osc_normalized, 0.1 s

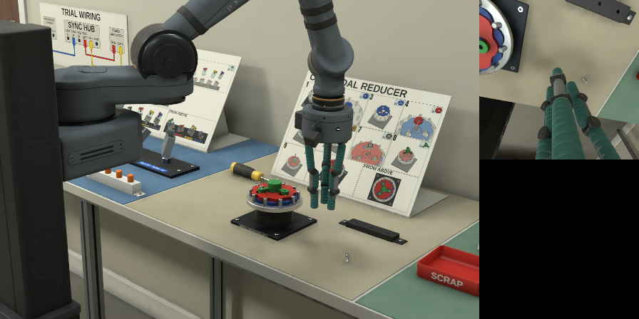R 465 -259 103, 0 0 -100, 87 -49 0, 24. Base. Camera -650 -1079 655, 69 65 -32, 69 -72 1

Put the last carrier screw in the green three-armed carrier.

[-0.035, -0.128, -0.075, 0.000, 0.000, 0.000, 0.63, 0.000, 0.000, 0.000]
